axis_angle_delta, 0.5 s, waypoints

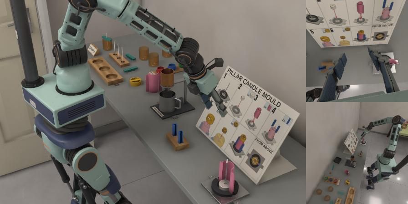R 327 -462 262, 45 -7 -89, -4 -100 6, 63. Base. Camera -647 -1303 1078, 54 66 -53, 77 -64 -2

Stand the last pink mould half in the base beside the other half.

position: 8.0 16.3 2.1; rotation: -0.13 0.33 0.93 18.8; gripper: 6.7
base: 0.0 0.0 0.0
